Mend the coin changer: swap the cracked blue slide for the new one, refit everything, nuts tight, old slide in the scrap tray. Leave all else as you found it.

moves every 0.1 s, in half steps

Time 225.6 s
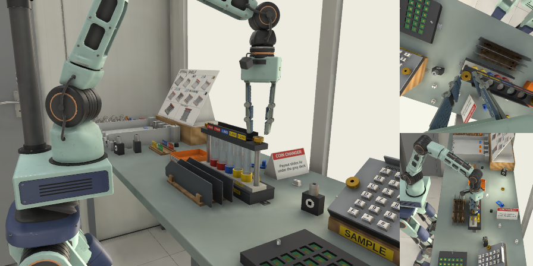C512 R540540460500600499412500548035e456445453

R500500500500610500500
R500500500500608500500
R500500500500612500500
R500500500500610500500
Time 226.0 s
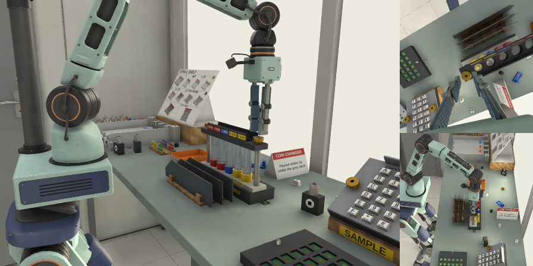C512 R540540460500600499478501598035e456445457

R500500500500608500500
R500500500500610500500
R500500500500612500500
R500500500500610500500
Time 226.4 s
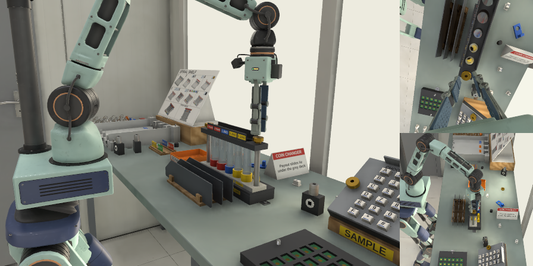C512 R540540460500600500558500582035e456444460

R500500500500610500500
R500500500500608500500
R500500500500610500500e502500506
R500500500500610500500
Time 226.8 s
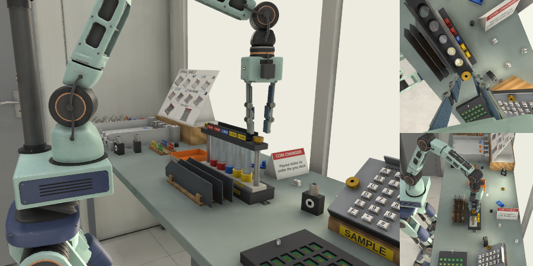C512 R540540460500600500599500511035e456444462

R500500498500610500500
R500500500500610500500
R500500500500610500500
R500504500498604500500
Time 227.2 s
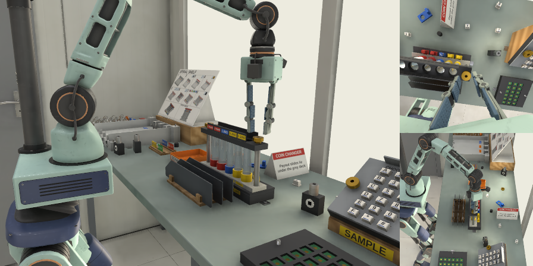C512 R540540460501600500574499433035e456445465

R500518500500582502500
R500530500500556500500
R500524498500528500500
hold
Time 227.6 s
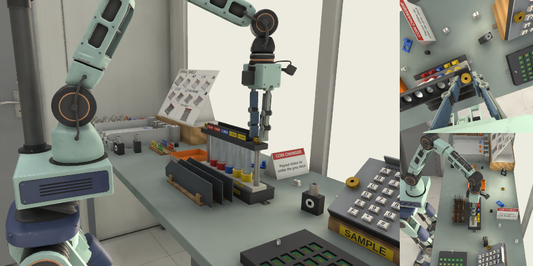C512 R540545460500600500538500407035e457446467

hold
hold
R500500502500498500465
hold
hold
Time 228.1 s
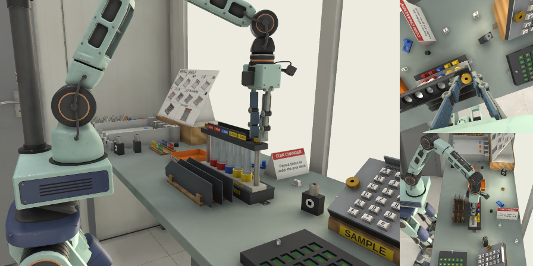C512 R540545460500600500538500407029e457446467

hold
hold
hold
R500500500500474500500
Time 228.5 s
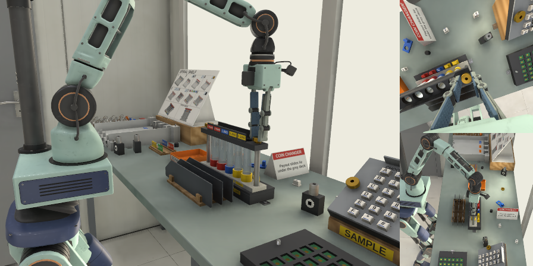C512 R540545460500600500538500407029e458446467

R500500500500428500500
R500500500500398500500
R500500500500386500500
R500500500500386500500
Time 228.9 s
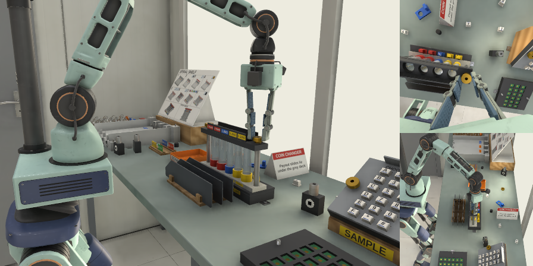C512 R540545460500600499588500452028e458445465

R500500498500386500500
R500500498502386500500
R500500498502386500500
R500500500500388500500
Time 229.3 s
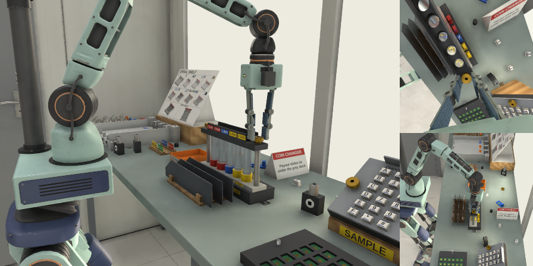C512 R540545460500600500593500537028e458445461

R500500500500386500500
R502500500502384500500
R502500500502386500500
R502500500502388498500
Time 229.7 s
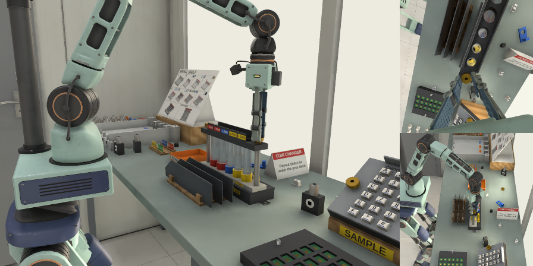C512 R540545460499600499532501595028e458445458

R502500500502386498500
R502500500502386500500
R502500500502386500500e503502476
R502500500502386500500
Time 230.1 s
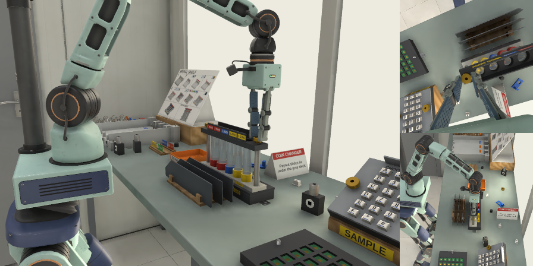C512 R540545460500600499449501586028e458445454

R502500500502384500500
R502500500502384500500
R500500500502386500500
R500500502500386500500
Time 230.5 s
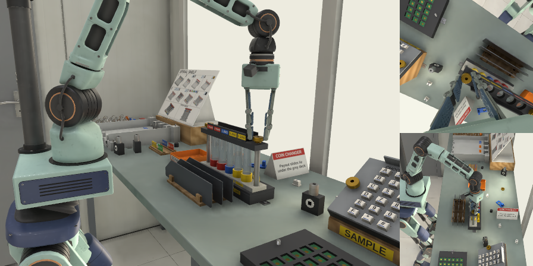C512 R540545460500600499401500515028e458445450

R500500502500384500500
R500500502500386500500
R500500502500384502500
R500500500502412502500
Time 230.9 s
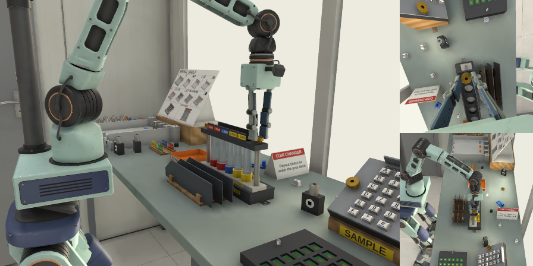C512 R540545460500600499425499434028e458446447

R500500500500458500500
R500500502500490500500
hold
hold
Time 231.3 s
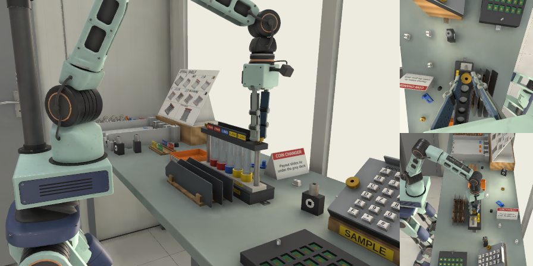C512 R540545460500600499439499421028e459446446

R500500500500500500510
R500500500500500500506
hold
hold
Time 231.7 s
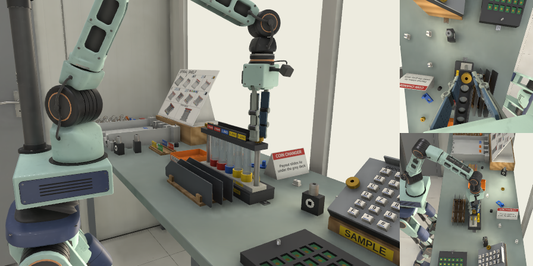C512 R540545460500600499439499421035e459446446

R500490500500526500500
R500474500500572500500
R500472500500604500500
R498486500500612500500
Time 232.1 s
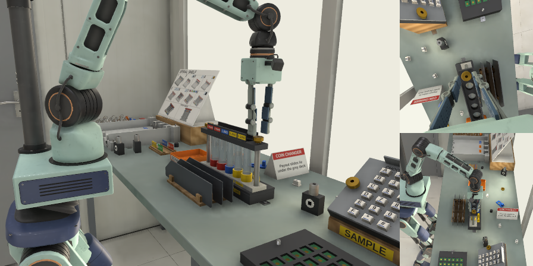C512 R540541460500600500410500457035e457445448

R500498500500610500500
R500500500500610500500
R500500500500610502500
R500500500500610502500
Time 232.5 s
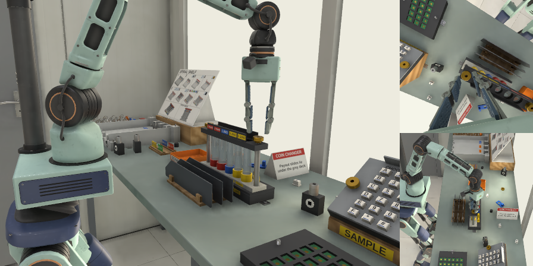C512 R540540460500600500408500539035e456445452

R502502500498610500500
R500500500498612500500e500500508
R500500500500608500500
R500500498500610500500
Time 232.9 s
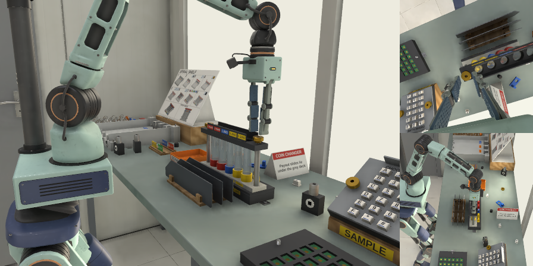C512 R540540460500600499468501595035e456445454

R500500502500610500500
R500500500500610500500
R500500500500608500500
R500500500500608500500
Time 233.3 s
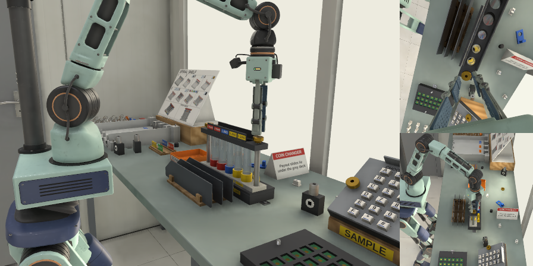C512 R540540460500600500549500587035e456444458

R500500500500610500500
R500500500498610500500
R500500500498608500500
R500500500500608500500
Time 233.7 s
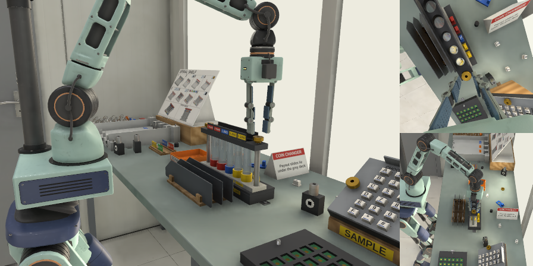C512 R540540460500600499598500522035e456444461

R500500498500610500500
R500500500500610500500
R500500502500608500500
R500500500500610500500
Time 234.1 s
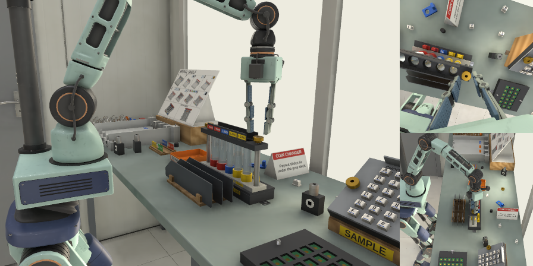C512 R540540460500600500581500441035e456445464

R500508500498594500500
R500524500498570500500
R500528500500542500500e508502500
hold
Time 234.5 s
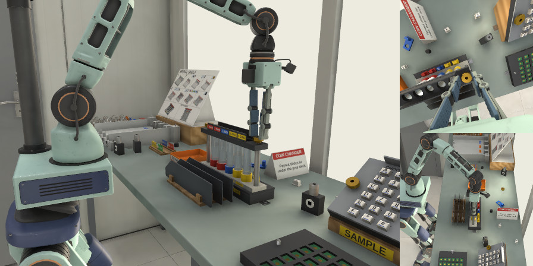C512 R540544461500600499539499408035e457445466

R500502498
R500500502500500500500
hold
hold
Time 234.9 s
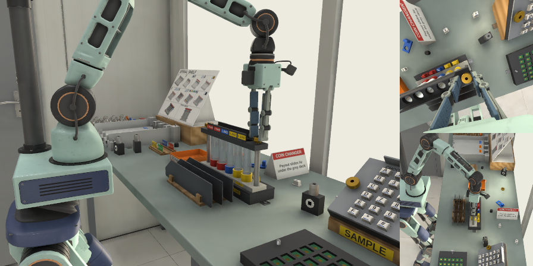C512 R540544460500600499537499407035e457445466

R500500500500500500465
hold
hold
hold
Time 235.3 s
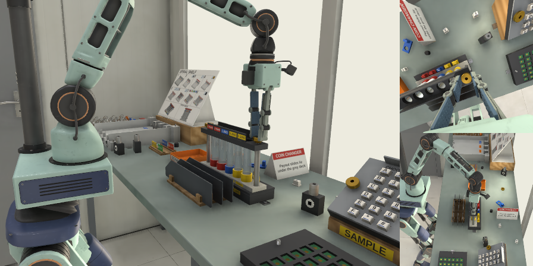C512 R540544460500600499537499407029e457445466

hold
hold
R500500500500474500500
R500500500500428500500
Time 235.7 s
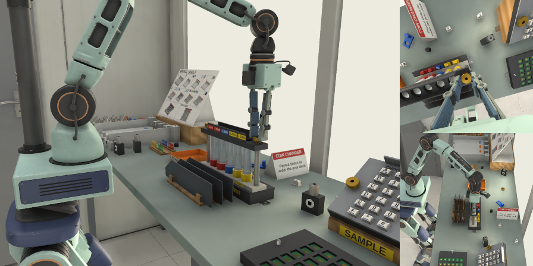C512 R540544460500600499552499414028e458445466

R500500500500396500500
R500500500500386500500
R500500500502384500500
R500500500502386500500
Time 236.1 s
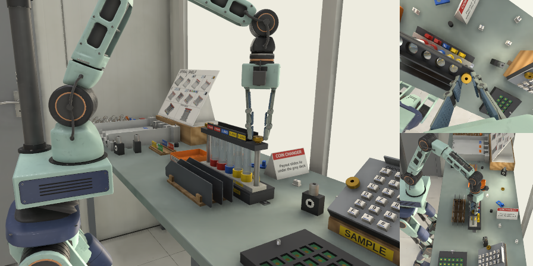C512 R540544460500600499599500483028e457445463

R500500500502386500500
R500500500500386500500
R500500500500384500500
R500500500500384500500
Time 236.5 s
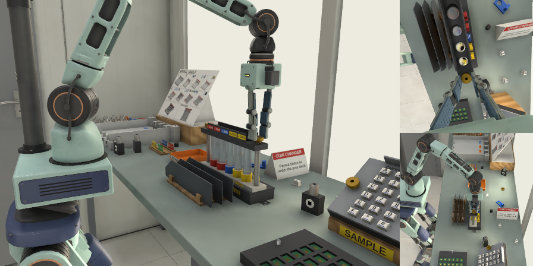C512 R540544460500600499576500565028e457445459

R500500500502384500500
R500500500502388500500
R502500500500386500500
R500500500500384500500
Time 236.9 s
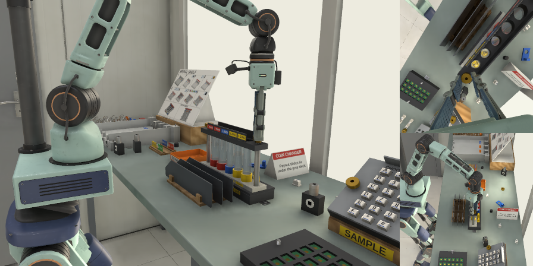C512 R540544460500600499499501600028e458445456

R500500500502384500500
R500500500500386500500
R500500500500386500500e503504478
R500500500502386502500
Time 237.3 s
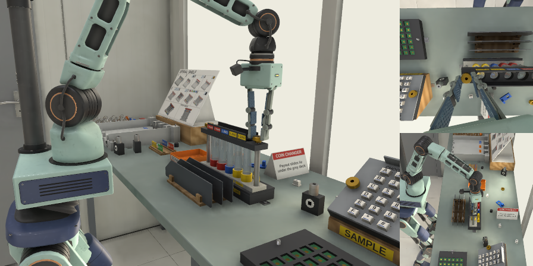C512 R540544460500600499423501564028e458445452

R500500500502388500500
R500500502500386500500
R500500502500386500500
R500500502502386500500
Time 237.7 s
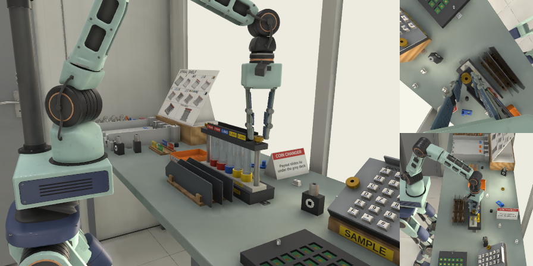C512 R540544460500600499402500482028e458446449

R500500502502384500500
R500500502500388500500
R500500502500412500500
R500500502500458500500
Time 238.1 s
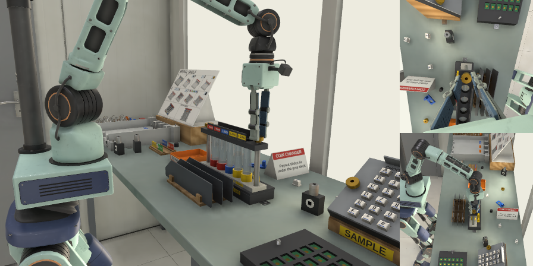C512 R540544460500600499438499422028e458446445

hold
hold
R500500500500500500510
R500500500500500500506
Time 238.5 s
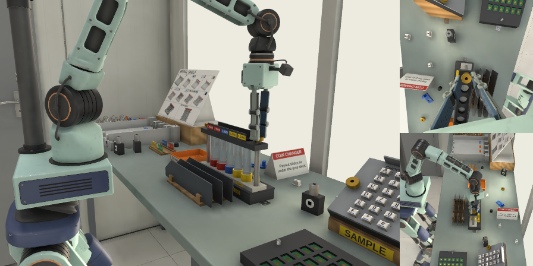C512 R540544460500600499439499421032e458446445

hold
hold
R500496500500508500500
R500484500500548500500
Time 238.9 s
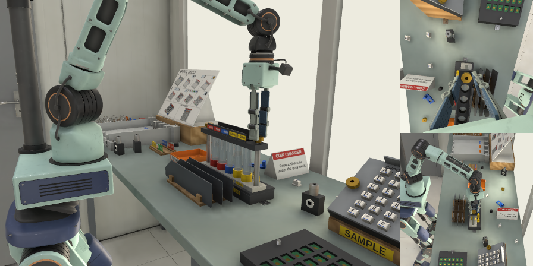C512 R540544460500600499434499425034e458446445

R500474500500592500500
R500480500500612500500
R500494500500610502500
R500500500500608500500
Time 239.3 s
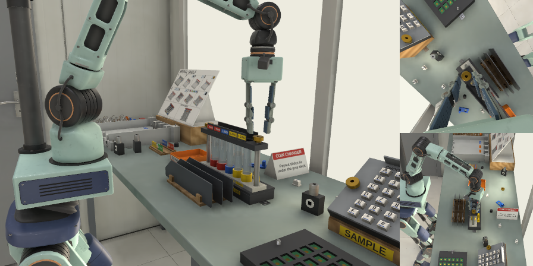C512 R540540460500600499400500497034e457445449

R500500500500610500500
R500498500500612500500
R500500500500610500500e500498508
R500500500500608500500
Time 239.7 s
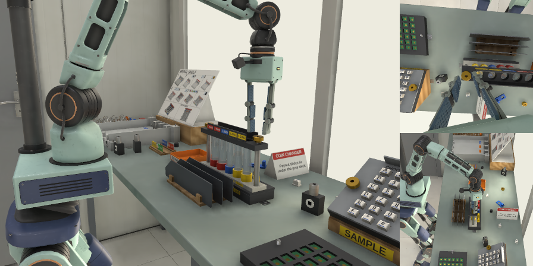C512 R540540460500600500432500573034e457445452

R500500498500610500500
R500500500500610500500
R500500500500610500500
R500500500500612500500
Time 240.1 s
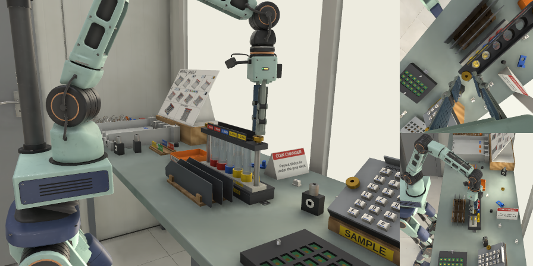C512 R540540460500600500509500600034e456444455

R500500500500612502500
R500500502500610502500
R500500500498610500500
R500500500498610500500
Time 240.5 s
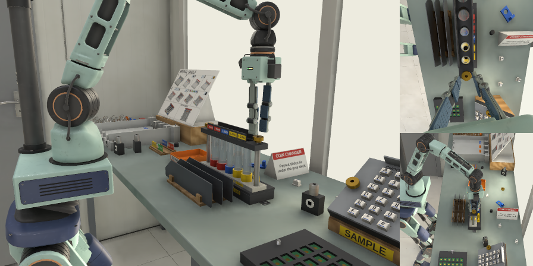C512 R540540460500600499580500560034e456444458

R500500500500610500500
R502500500500610500500
R500500500500608500500
R500500500498612500500
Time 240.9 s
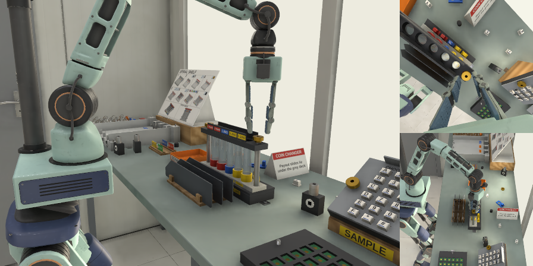C512 R540540460500600500598500480034e456444461

R500500500498610500500e498500508
R500500500500610500500
R500502498500606498500
R500516500500584500500
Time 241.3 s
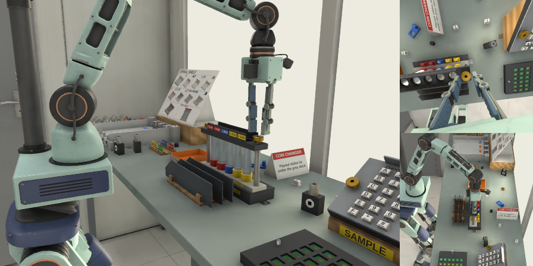C512 R540540460501600500554499416034e456444464

R500528502500554500500
R500522500500528500500
hold
hold
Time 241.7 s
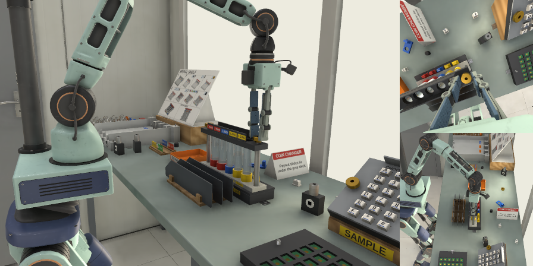C512 R540544460500600500537500407034e457445465

hold
R500500500500498500465
hold
hold
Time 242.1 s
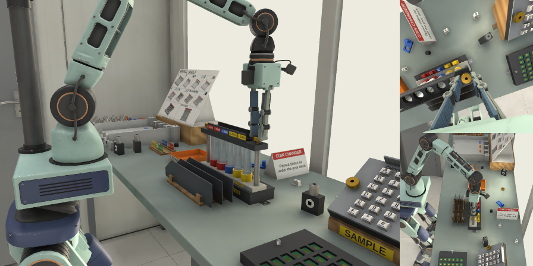C512 R540544460500600500538500407029e457445465

hold
R500500500500492500500
R500500500500452500500
R500500500500410500500
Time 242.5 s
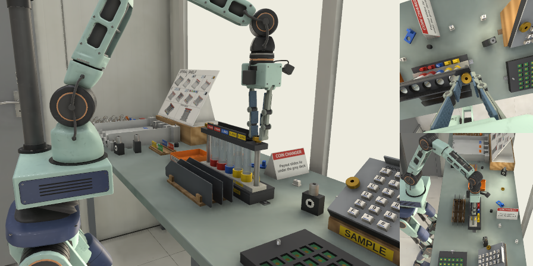C512 R540544460500600500560500420028e457445465

R500500500500390500500
R500500500500386500500
R500500500500386500500
R500500500500384500500
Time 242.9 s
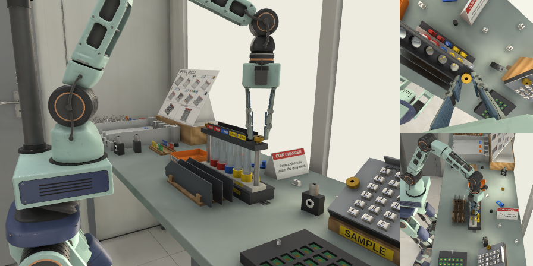C512 R540544460500600500600500494028e457445461

R500500500500386500500
R500500500500386500500
R500500500500384500500
R500500500502384500500
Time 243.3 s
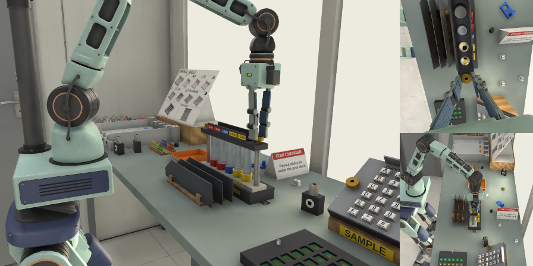C512 R540544460500600499568500573028e457445458

R500500500502384500500
R500500500500386500500e503502478
R500500500500388500500
R500500500502386500500
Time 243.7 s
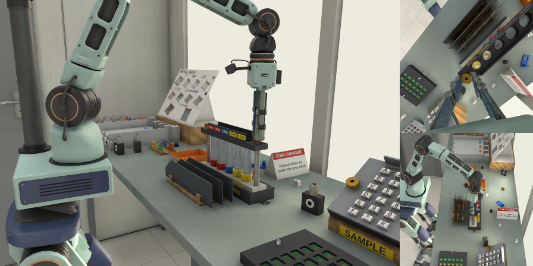C512 R540544460500600499488501599028e458445454

R500500500502384500500
R500500500502386500500
R500500500502388500500
R500500500500386500500
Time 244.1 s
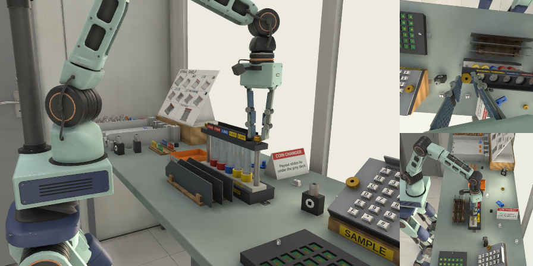C512 R540544460500600499417500556028e458445451

R500500502500386500500
R500500502500384500500
R500500502500384500500
R500500500500386500500
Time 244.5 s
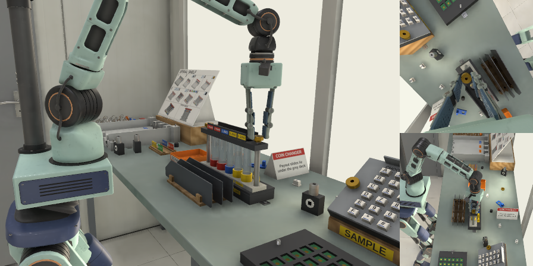C512 R540544460500600499404500472028e458446447

R500500500502384500500
R500500500500394500500e505506472
R500500500500436500500
R500500500500476500500
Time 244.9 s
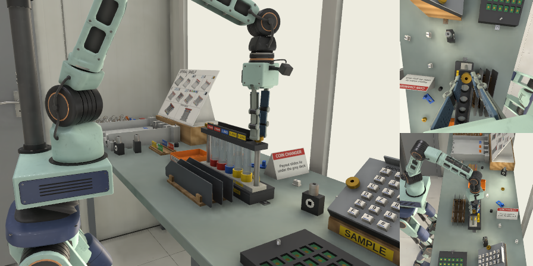C512 R540544460500600499438500421028e459447443

hold
hold
R500480500
R498460498
